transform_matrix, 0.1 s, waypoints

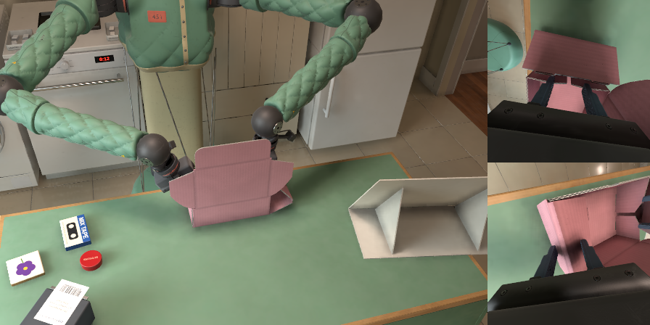R 814 -8 70, -3 47 -88, -4 88 47, 46. L 797 210 85, 0 -1 -100, 100 2 0, 54. Base. Camera 1851 -89 1092, -74 17 -66, 20 98 3
right matrix: -0.999 -0.039 -0.027 0.814 -0.047 0.882 0.468 -0.008 0.006 0.469 -0.883 0.070; gripper: 0.046
left matrix: -0.016 1.000 0.005 0.797 1.000 0.016 -0.010 0.210 -0.010 0.005 -1.000 0.085; gripper: 0.054
base: 0.000 0.000 0.000

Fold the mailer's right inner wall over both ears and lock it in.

right matrix: -0.999 -0.044 -0.017 0.813 -0.047 0.947 0.316 -0.004 0.002 0.317 -0.948 0.055; gripper: 0.044
left matrix: -0.016 1.000 -0.001 0.796 1.000 0.016 -0.013 0.210 -0.013 -0.001 -1.000 0.077
base: 0.000 0.000 0.001
